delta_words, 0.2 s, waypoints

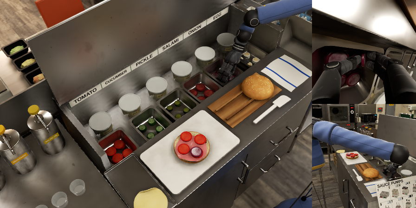R 285 1324 1246, -37 82 -44, -53 -58 -62, 12, tips 0 -18 176, 15 18 178, -15 17 178. Base. Camera 1369, -5 77 64, 100 7 0

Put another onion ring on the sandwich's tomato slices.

R up 2 tipaway 1 close 2t500501500i500498500m500499500 B500500500
